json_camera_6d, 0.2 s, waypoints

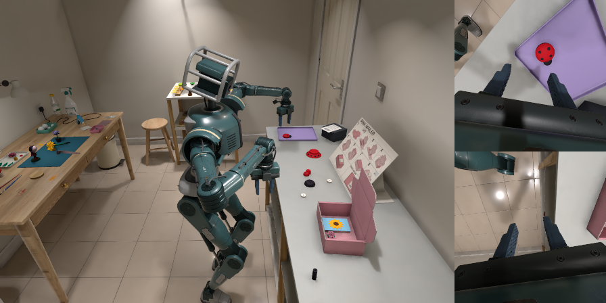R 151 160 1192, 5 87 49, 99 -9 6, 45. L 384 -189 1952, 5 88 48, 84 -29 45, 65. Base. Camera 935, -5 -87 -49
{"right": {"position": [0.151, 0.160, 1.192], "rotation": [-0.098, -0.480, 0.872, 0.994, -0.094, 0.060], "gripper": 0.045}, "left": {"position": [0.384, -0.189, 1.952], "rotation": [-0.540, -0.384, 0.749, 0.840, -0.295, 0.455], "gripper": 0.065}, "base": [0.000, 0.000, 0.000]}

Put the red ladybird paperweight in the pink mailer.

{"right": {"position": [0.151, 0.160, 1.192], "rotation": [-0.098, -0.480, 0.872, 0.994, -0.093, 0.060], "gripper": 0.045}, "left": {"position": [0.405, -0.192, 1.978], "rotation": [-0.746, -0.292, 0.599, 0.665, -0.387, 0.639], "gripper": 0.065}, "base": [0.000, 0.000, 0.000]}
